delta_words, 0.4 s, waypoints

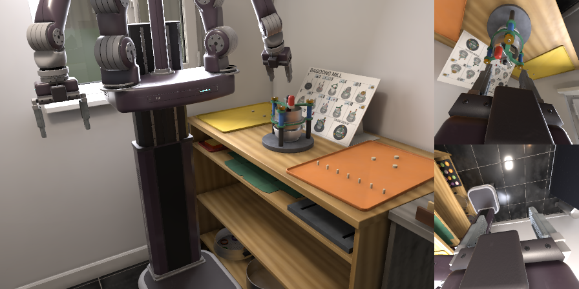R -401 273 870, 0 100 0, -88 0 -47, 94. L 229 266 1363, 23 88 41, -87 0 49, 60. Base. Camera 572, -2 36 93, 100 5 0

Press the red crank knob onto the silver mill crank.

R right 2 tipaway 0 L left 7 up 7 tipleft 1 B499500500
